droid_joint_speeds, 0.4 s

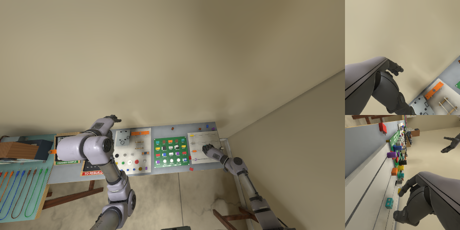R joints -24 25 93 102 -35 -147, 355 -282 52, 76 0 -65, 16 97 19, 20, tips 15 22 125, 23 71 125, 5 43 74, -11 40 66, -27 38 60. L joints 8 -1 139 2 -106 -9, 428 264 373, 7 6 -100, -99 15 -5, 96, tips 15 12 123, 26 -105 124, 5 -106 125, -16 -106 122, -40 -102 103. Torso joints 738. Base. Head -6 64. Camera 221 -6 930, 43 -4 -90, -10 -100 0

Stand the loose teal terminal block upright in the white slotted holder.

[0.03, 0.03, -0.15, 0.33, -0.10, -0.52, 0.79, 0.000, 0.000, 0.000, 0.000, 0.000, 0.000, 0.000, 0.000, 0.000, 0.000, 0.000, 0.000, 0.000, 0.000, 0.000, 0.00, 0.00, 0.00, 0.00, 0.00, 0.00, 0.00, 0.000, 0.000, 0.000, 0.000, 0.000, 0.000, 0.000, 0.000, 0.000, 0.000, 0.000, 0.000, 0.000, 0.000, 0.000, 0.000, 0.000, 0.000, 0.000, 0.00, 0.00]
